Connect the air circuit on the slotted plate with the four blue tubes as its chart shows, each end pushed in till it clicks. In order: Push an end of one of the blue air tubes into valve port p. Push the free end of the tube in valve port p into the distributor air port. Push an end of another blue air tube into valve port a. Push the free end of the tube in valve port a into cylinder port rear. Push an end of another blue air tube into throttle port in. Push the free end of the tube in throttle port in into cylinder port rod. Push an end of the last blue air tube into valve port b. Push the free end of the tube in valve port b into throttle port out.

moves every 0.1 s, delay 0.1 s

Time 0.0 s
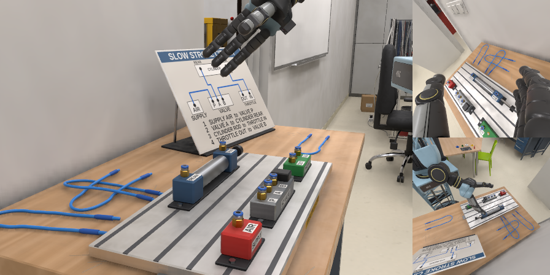C514 R515500474433557452472541587152t500408676i530590678m500590678r470590678e622362505

hold
R500497500
R500490500e500491500
R500482500e499482500
R500475501e501477500
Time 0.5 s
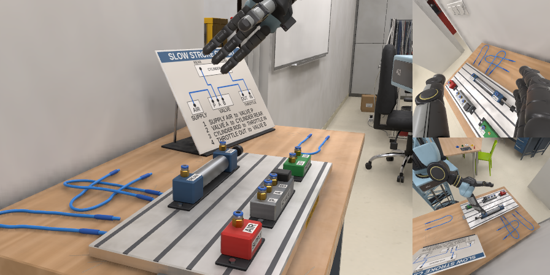C514 R515497474433557452472541587152t500408676i530590678m500590678r470590678e622361504

R500473501e506477499
R500475500e504478499
R500479499e500479499
R500483500e496480501
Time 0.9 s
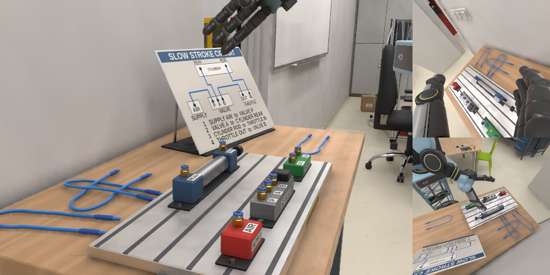C514 R515487474433557452472540587152t500408676i530590678m500590678r470590678e624351504

R500488500e492483503
hold
hold
hold
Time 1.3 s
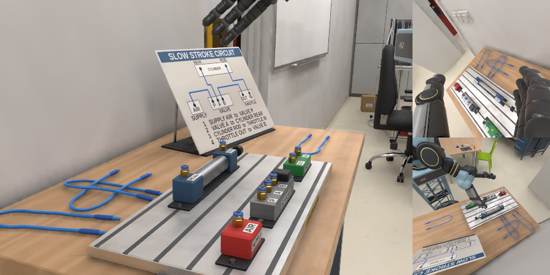C514 R515483474433557452472541587152t500408676i530590678m500590678r470590678e621344505

hold
hold
B496500500
B485500500
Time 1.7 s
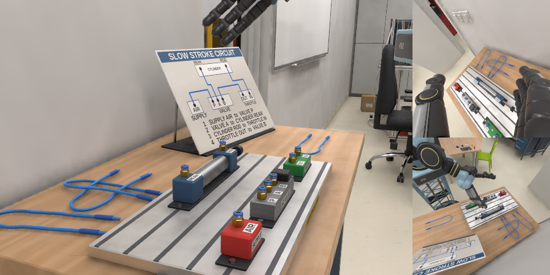C514 R515483474433557452472541587152t500408676i530590678m500590678r470590678e622345505

B470500500
B458500500
B454500500
B460500500
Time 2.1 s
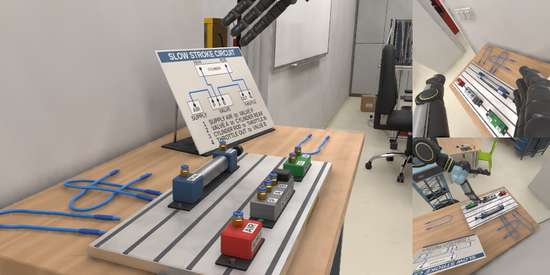C514 R529483472433557452472541587152t500408676i530590678m500590678r470590678e632345503

B473500500
R498501501
hold
hold
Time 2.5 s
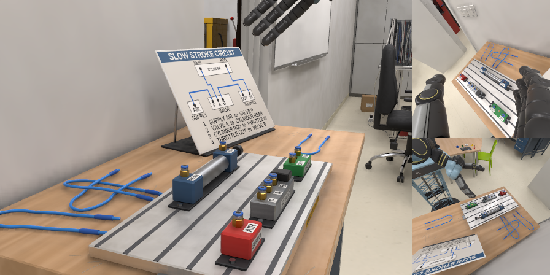C514 R538483471433557452472540587152t500408676i530590678m500590678r470590678e644345502

hold
hold
hold
hold
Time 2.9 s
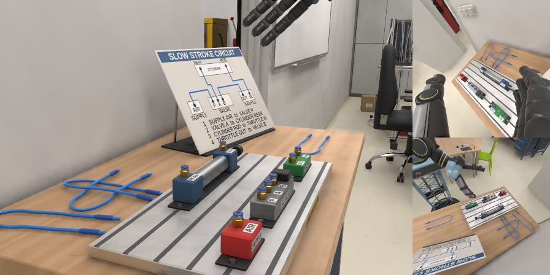C514 R538483471433557452472541587152t500408676i530590678m500590678r470590678e644345502

hold
hold
Ri500504498r500504498
Ri500515493r500515493
Ri500524487r500524487
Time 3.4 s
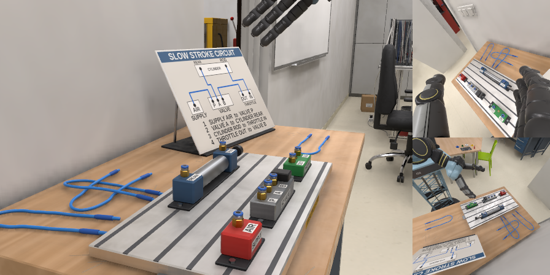C514 R538483471433557452472541587152t500408676i530591678m500590678r470591678e644345502

Ri500527483r500527483
Ri500521485r500521485
hold
hold
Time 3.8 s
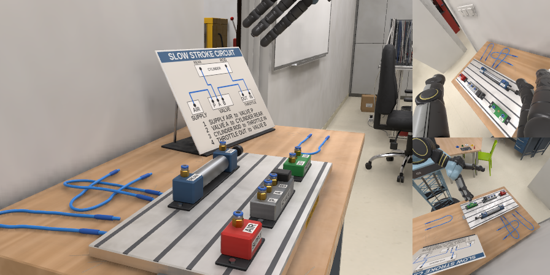C514 R538483471433557452472541587152t500407676i530620661m500590678r470620661e644345502

hold
R495505498t500501500m500499500
R488510496t500504500m500496500
R479516493501501498500t500508500m500493500
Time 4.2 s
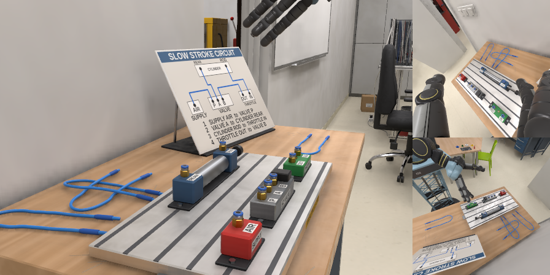C514 R538483471433557452472540587152t500407676i530625657m500590678r470625657e643345502

R472520490502503496500t500510500m500491500
R464524486504505491500t500510500m500490500
R459527485506508486500t500509499m500490499
R460527484507510483500t500507499m500490499
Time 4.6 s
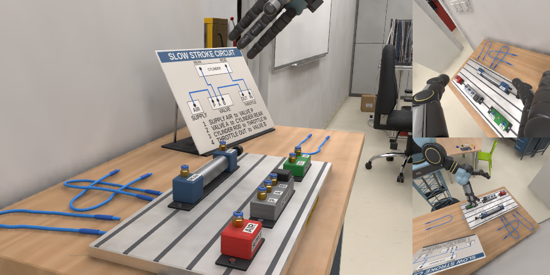C514 R526492467435562456478540589137t500418676i530625657m500579679r470625657e629349503

R464527483508510483500t500506500m500490500
R468527484508509484500t500506500m500490500
R469527485507508486500t500507500m500489500
R470526486506507487500t500508500m500488500e453534525
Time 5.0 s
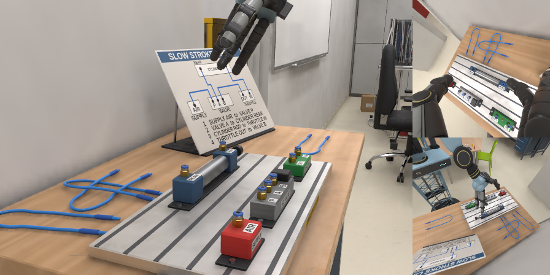C514 R510504460448580471499533594117t500426676i530625657m500566678r470625657e613357505

R471527484506507487500t500508500m500488500
R471529482506507486500t500508500m500489500
R469530483507506486500t500509499m500489496
R468530486507506486500t500509499m500489491
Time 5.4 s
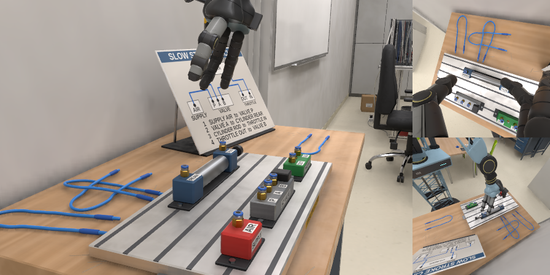C514 R500515454461590482514525596096t500434676i530625657m500554678r470625657e592373513

R468529486507506486500t500509500m500489487
R468528487507506486500t500510500m500490486
R468528489507506486500t500510499m500490491
R471532490506505487500t500510494m500490495
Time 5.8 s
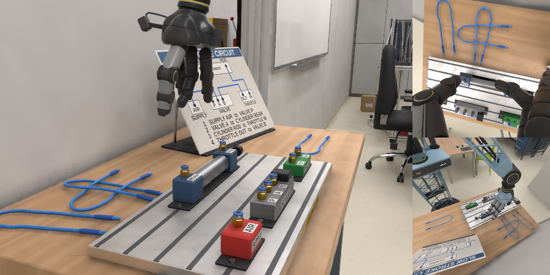C514 R487527449480598494526511596071t500443676i530625657m500538667r470625657e572395509

R473537490505504489500t500511490m500491499e468556471
R476543491504503492500t500511486m500495500
R481547492503502496500t500510487m500497500
R487548495t500510492
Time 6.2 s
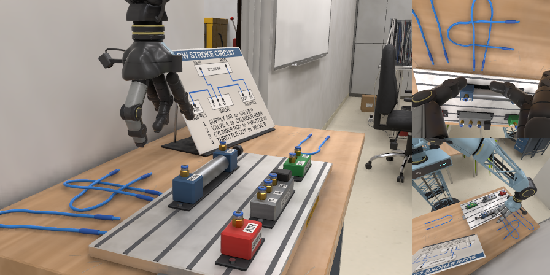C514 R474544444501600504534496594043t500460666i530625657m500526660r470625657e558419498

R493542497t500508496
R497532499500500501500t500506499
R499521500t500501502
R500512500t500503501
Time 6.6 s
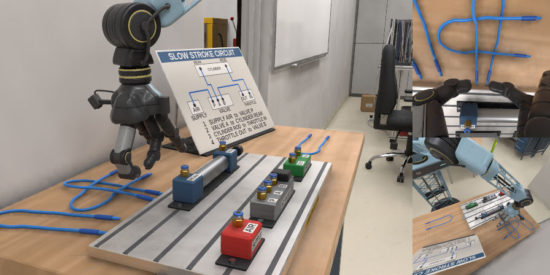C514 R470562442503600505535495594032t500470657i530625657m500525660r470625657e553435493

R500505500
hold
hold
hold
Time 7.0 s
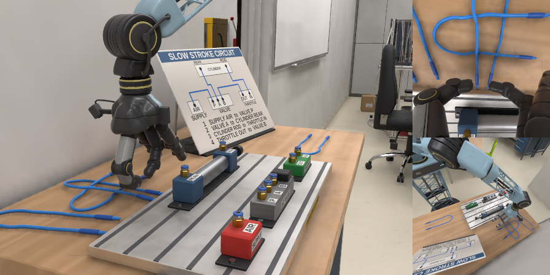C514 R470565442502600505535495594029t500472658i530625657m500525660r470625657e552437493

hold
Rt500502500m500497500
R500502500t500504500m500495500
R501504499500499501500t500504500m500495500
R501506498500498501500t500504500m500495500
R501505498t500504500m500497500
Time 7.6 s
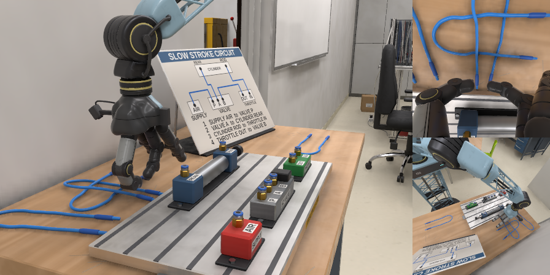C514 R470566442501600505534495594022t500475658i530625657m500521660r470625657e552437493

R500506499500498500500
R500506499t500501498i500499501m500497498r500499501
R500505499500498501500t500500499i500500499m500499500r500500499e499501495
R500504499
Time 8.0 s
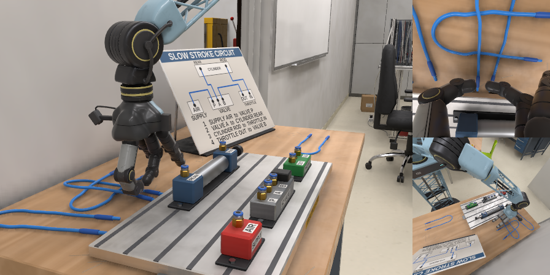C514 R470569442501600505532495595016t500479658i530625657m500518660r470625657e552439492

R501504499t500502499i500499501m500497499r500499501
R501506500t500501500i500503497m500501500r500503497
R500506500i500505496r500505496
R500505499m500502501
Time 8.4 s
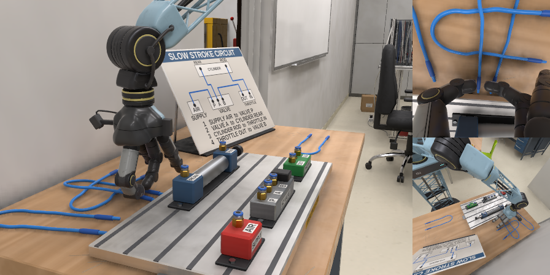C514 R470571441500600505531495595013t500479657i530621660m500516659r470621660e552439491

R500505499i500503497r500503497
R500505500i500501499r500501499
R500506500
R500506500
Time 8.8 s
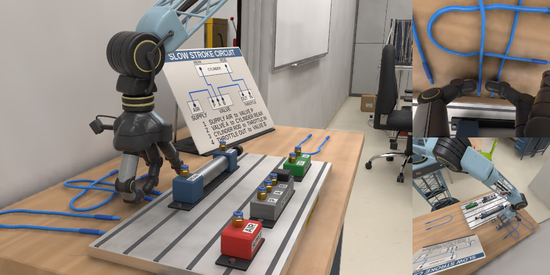C514 R470573441500600505531495595015t500479658i530625657m500518660r470625657e551441491

R501507500
R500499500
Rm500503503
R501500500
